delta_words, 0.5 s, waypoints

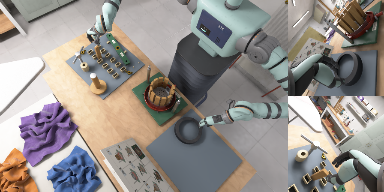R -248 778 663, 0 100 0, -84 1 55, 32, tips 13 17 105, 20 61 106, 6 61 105. L 344 861 210, -10 98 -15, 98 12 13, 26, tips 12 -20 105, 20 -59 105, 5 -58 105. Base. Camera 952, 3 92 40, 100 -4 0

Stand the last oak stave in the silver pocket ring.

R left 5 down 31 away 4 cw 4t500500500i500500500 L right 0 open 1t500500500i500500500m500500500 B500500500
